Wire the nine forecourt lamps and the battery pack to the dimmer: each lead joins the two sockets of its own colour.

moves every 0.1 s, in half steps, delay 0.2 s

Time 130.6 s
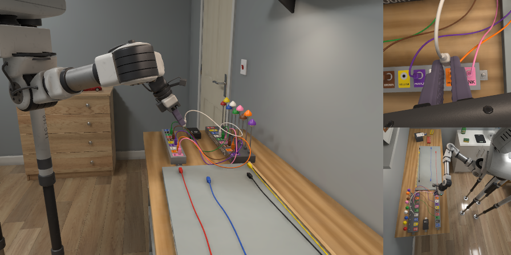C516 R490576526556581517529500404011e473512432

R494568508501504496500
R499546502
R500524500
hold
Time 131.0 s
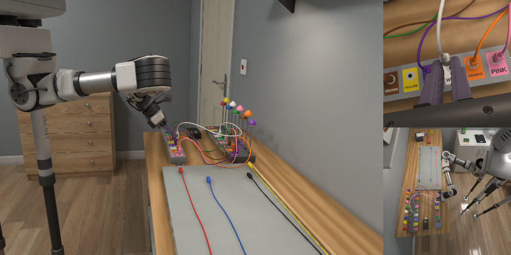C516 R486591531564575514521501402011e477521441

hold
R500508497
R500518497
R498520499
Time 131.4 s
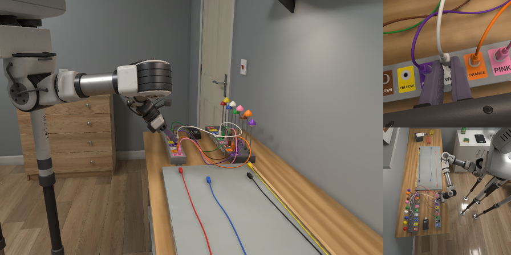C516 R486593531564575514521501402011e477522441

R500518500
R500518500499502502500
R501516498e501504508
R501520498
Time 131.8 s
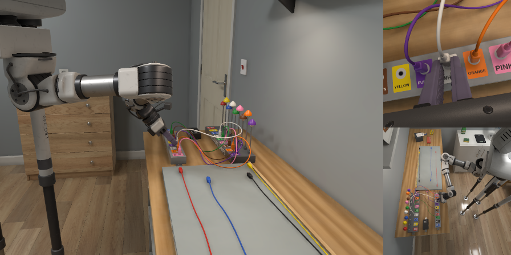C516 R486597531564575514521501402011e478524442

R501524498499500504500
R501526498
R500530497498500509500
hold
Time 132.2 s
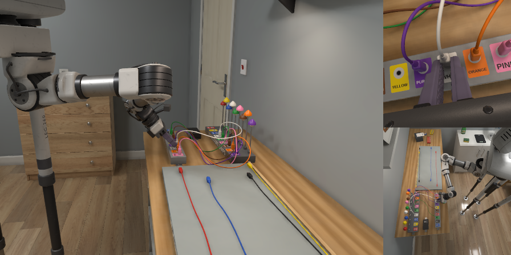C516 R486598531565575514520501402011e478525443

R500520500498500506500
R501512498498500503500
R501504498499500502500
hold
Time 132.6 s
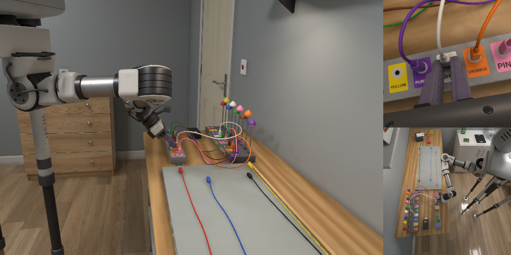C516 R486599531565575514520501402011e478525442

hold
R500500500500500500500
hold
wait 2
R500500500500500500513
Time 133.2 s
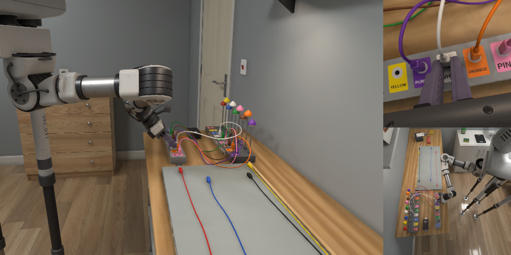C516 R486599531564575514520501402011e478525442

hold
hold
hold
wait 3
R498490499499500502500
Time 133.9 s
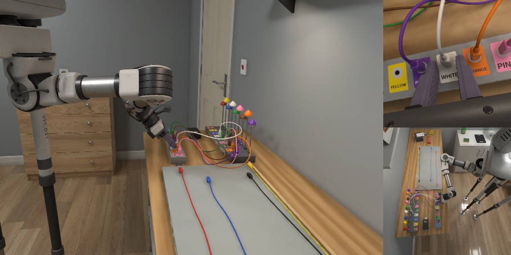C516 R486599531564575514520501402024e478525442

R497476498
R492448497
R490420493500502503500
R494404478499512512500
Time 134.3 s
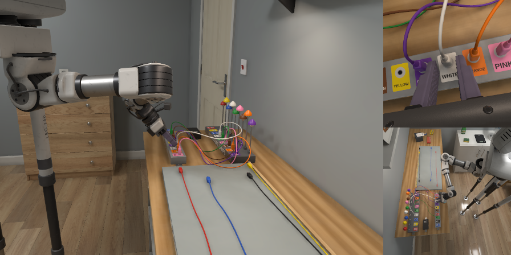C516 R485593531564576514520501402024e477522441

R501402461497524520500
R516422442496536532500
R529450427499548542500
R538476418504554548500
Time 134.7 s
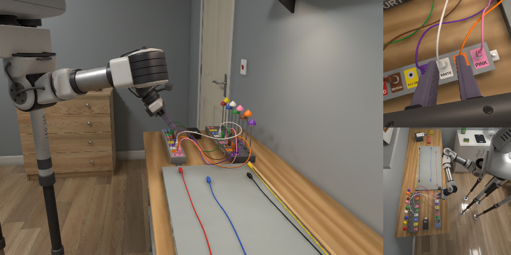C516 R485574523554584504505501400024e474513433

R540492415508556550500
R541500414513556549500
R543502415517556547500
R543502415524556545500
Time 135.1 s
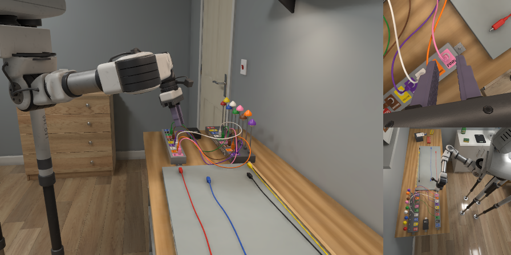C516 R494571505520598494464502407024e470518419

R543502415528556543500
R543502415532554538500
R542502416535554533500
R542502416539556531500
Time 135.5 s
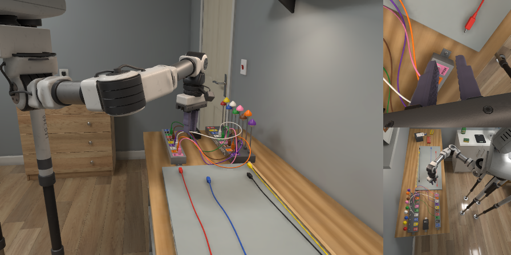C516 R503571487489599513430501429024e462528404

R542504416541556528500
R543510418543554522500
R541518421545554516500
R534540433539546511500
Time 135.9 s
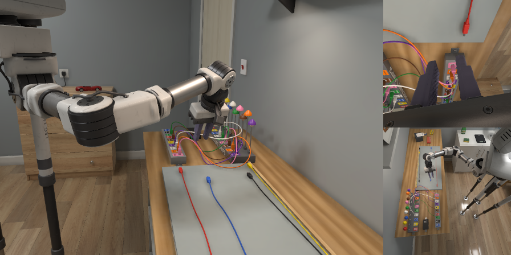C516 R512571469482586548407501463024e450542391

R526562447530534507500
R515578469518520503500
R508580486507510500500e476560502
R501564498503504500500e488542506
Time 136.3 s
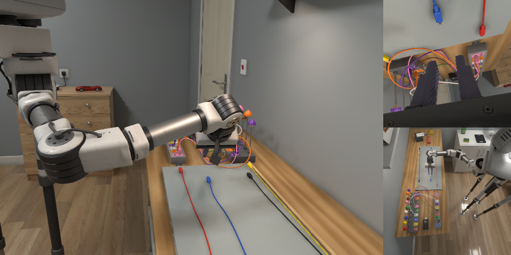C516 R518583457493571570401501489024e438557385

R500542500e494524505
R498520499
hold
hold
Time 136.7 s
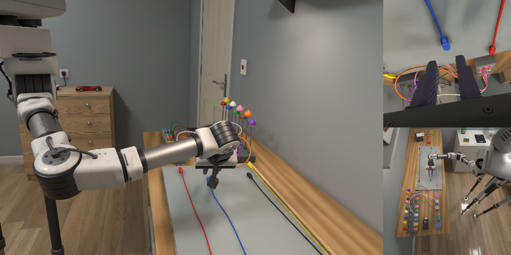C516 R518593457494570571400501491024e437564386

hold
R499506512
R499514522
R499526529
R497532528
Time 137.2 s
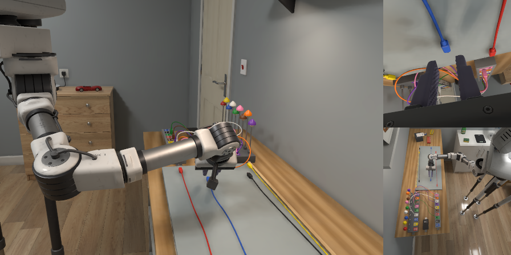C516 R518594459494570571400501491024e437565386

R497528520
R498520509
hold
hold
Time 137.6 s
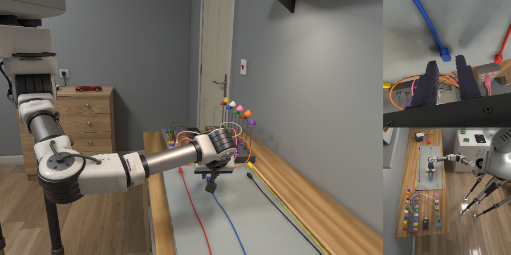C516 R518599463494570571400501491024e437567388

R501500498498500499476
hold
R500500500500500500500
hold
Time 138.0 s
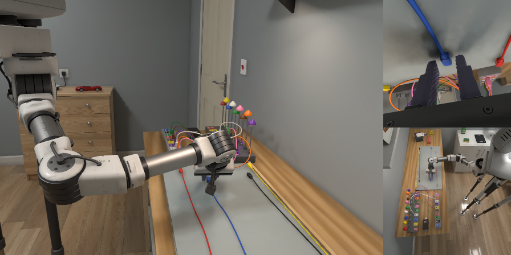C516 R518600463495570571400501491024e437567388

hold
hold
hold
hold
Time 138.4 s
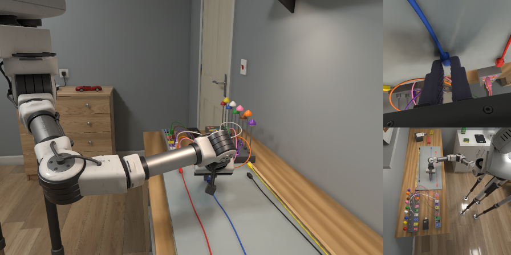C516 R518600463495570571400501491011e437567388

R500484500
R500464500
R500434503497498500500
R501408513496494499500
R505396541487484498500
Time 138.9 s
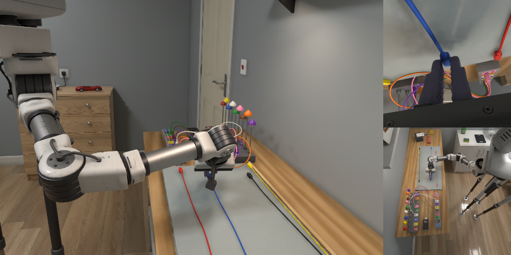C516 R518593463494571570400501491011e438563387

R509400572475474497500
R512428606463460490500
R515456628456450485500e613402613
R517480639454448481500e607418641
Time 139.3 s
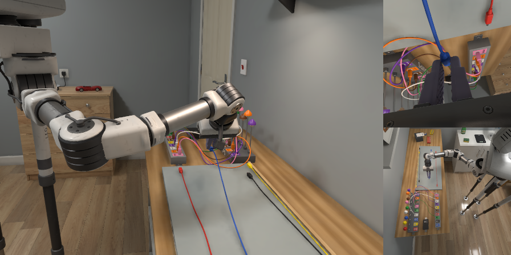C516 R519573477485582555404501472011e454544395

R517494642455448474500
R516500641458446469500
R516500641461446466500
R517500642464446461500
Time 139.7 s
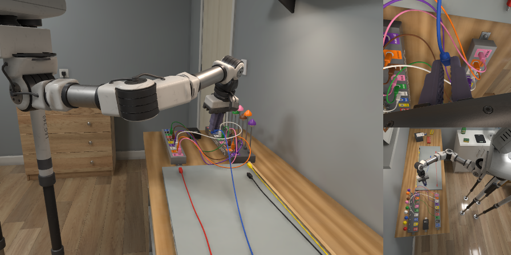C516 R522571507486597519423501437011e474528427

R517500642469444457500
R516502641474444454500
R516502641478446452500
R517502642482446450500
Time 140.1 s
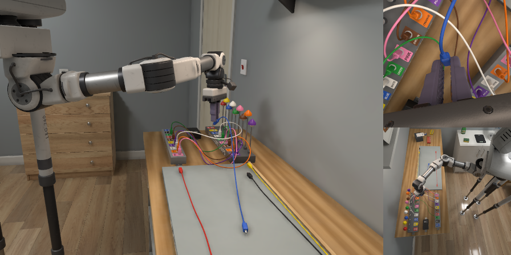C516 R526570538513599495454501411011e478518459

R519504643488444449500
R518508640494444448500
R518516635498446449500
R513538617502454457500
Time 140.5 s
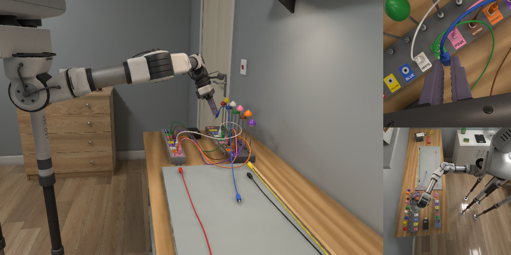C516 R529571568550587497492501400011e474517482

R512560591505464466500
R510580554504476481500
R505586524503488490500
R502572504
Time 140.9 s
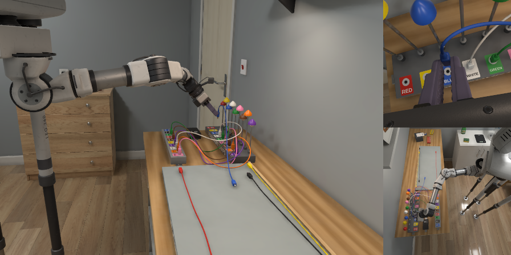C516 R531581588568572514519501402011e472524492

R500546500
R500522497
R500508497
hold
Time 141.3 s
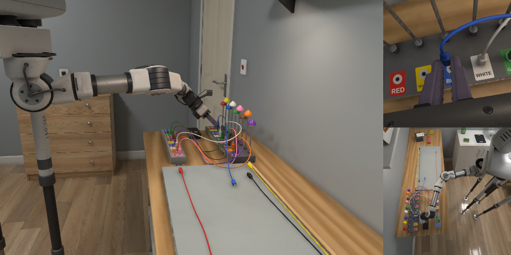C516 R531591588569571516520502402011e472529493

hold
R500510500
R500520500
R500522500
R500518500
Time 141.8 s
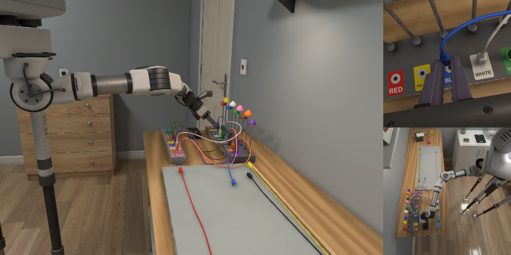C516 R531593588569571515520502402011e472531493

R498518499
R498518499499498502500
R498520499
R498524499499500504500
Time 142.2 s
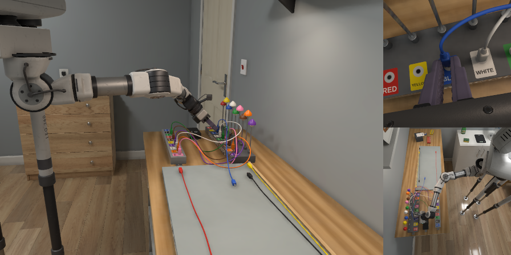C516 R531596588570570516520502402011e472532494

R498528499
R498534499497500508500
R498536499
R498536499498500509500
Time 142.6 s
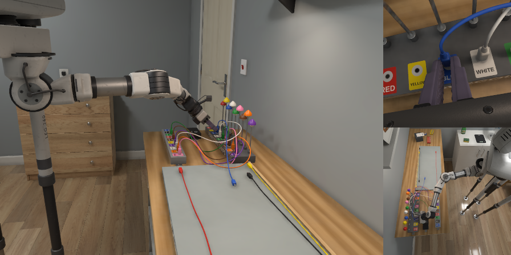C516 R531597588570570516521502402011e472533494

hold
R500532500
R500518500498500506500
R502506501499500502500
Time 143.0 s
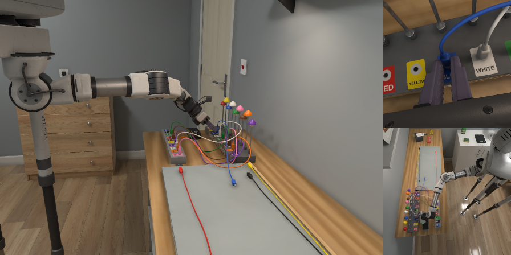C516 R531598588569570516521502402011e472533494

R502502501
hold
hold
R502502501500500500513
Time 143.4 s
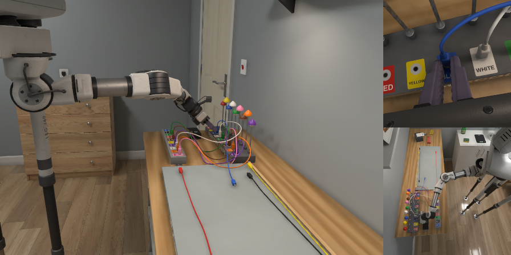C516 R531598588569571515520501402011e472533494

hold
hold
hold
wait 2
R498492499
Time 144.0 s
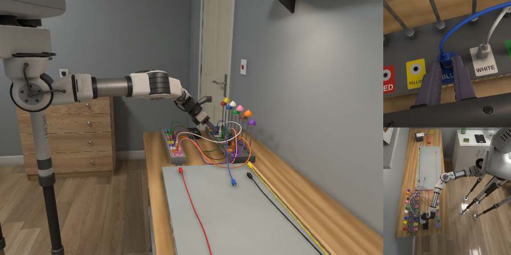C516 R531598588569571515520501402024e472533494

R497478498
R494452495500498500500
R488422493500498503500
R485406474497492510500
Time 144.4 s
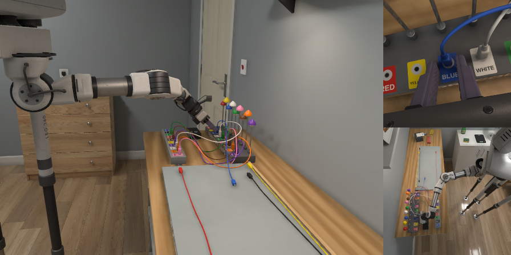C516 R531595588569571515521501402024e472530492

R488404446493482520500
R495422412490472530500
R502448382485462541500
R508476364478454546500
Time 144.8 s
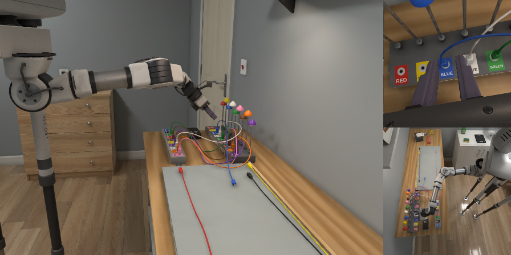C516 R528576580561577519530501404024e476518477

R509492360474452548500
R509500360471452546500
R512502359466452542500
R512502359463450540500
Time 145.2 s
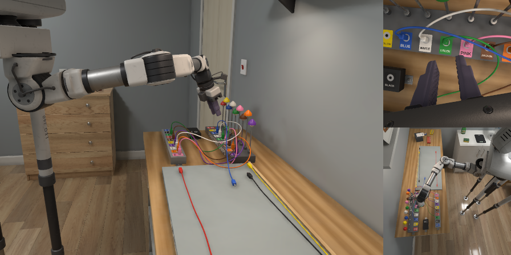C516 R529570552527594519558500419024e478517456

R510502358458450536500
R511502357456452532500
R510500358454452528500
R510500358451452523500e498480503
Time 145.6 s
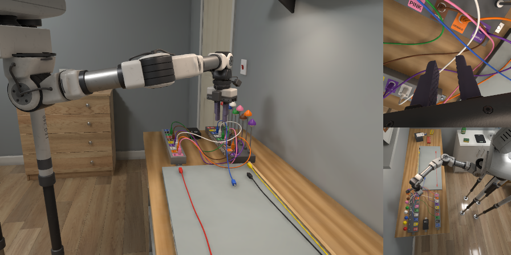C516 R532571523498600497583500445024e478517453

R511500357449452519500e493472492
R513504358448452514500e493474480
R513514358447452511500
R512532372451458506500
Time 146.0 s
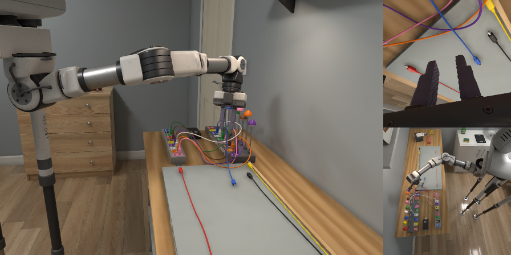C516 R534571493491591461597500477024e476512450

R509558397462466502500
R505576432473476500500
R503584465486486499500
R501574488
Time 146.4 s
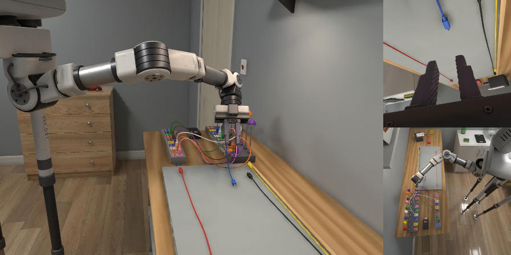C516 R536580469504574433600500505024e476513443

R500552497
R500528500
hold
hold
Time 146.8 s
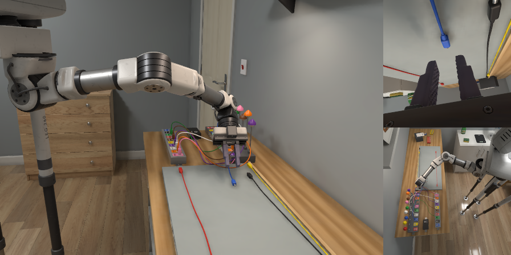C516 R536593466506572431600500509024e477519443

hold
R501506488
R502514477500502500500
R503526470
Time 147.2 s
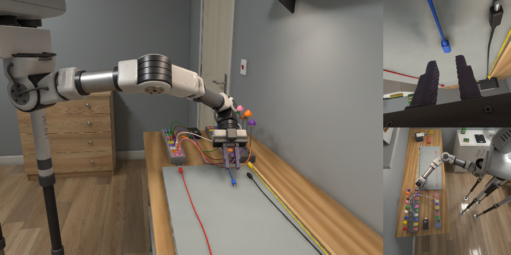C516 R536594466507572431600500509024e477519443

R503532472500502500500
R503528482
R502520494
hold
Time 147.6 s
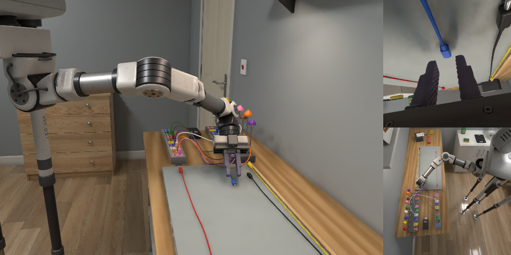C516 R537599460505572431600500507024e477522440

hold
hold
R500500500500500500476
hold
hold
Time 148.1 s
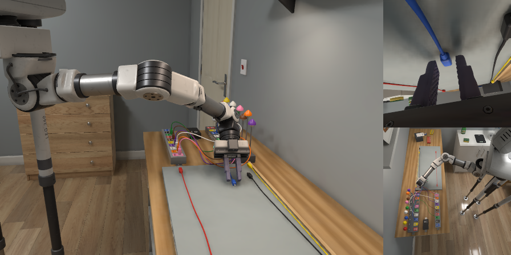C516 R537601460506572431600500508024e477523440

hold
hold
hold
hold
hold
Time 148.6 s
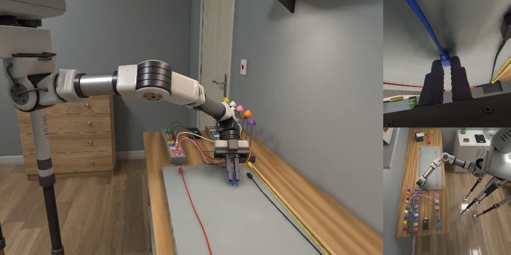C516 R537601460506572431600500508011e477523440

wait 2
R500486500
R500468500
R499436502500502500500
R494412511503504500500
R483396533512510501500
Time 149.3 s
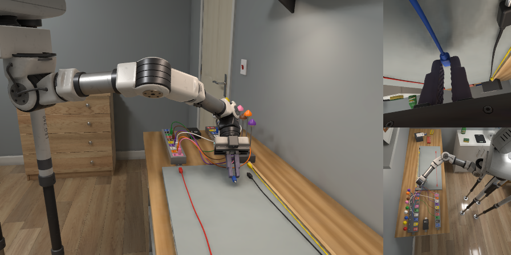C516 R537594460505572431600500507011e476518440

R472398559519518501500
R458420588528528499500
R448448611537534497500
R444474620540538497500
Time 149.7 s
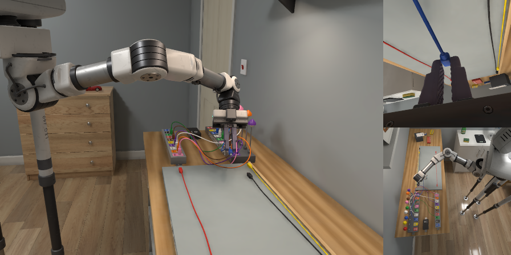C516 R531574472498581441600499495011e474508440

R441492623540538492500
R441502628540538490500
R441504628539540487500
R441504628539540484500
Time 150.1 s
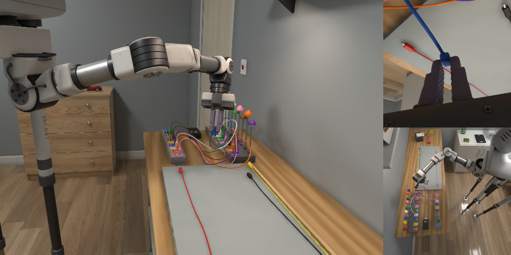C516 R519570498490594468595499468011e474508442

R440504625539538481500
R439504627537538477500
R441504628536540474500
R441502631533540472500
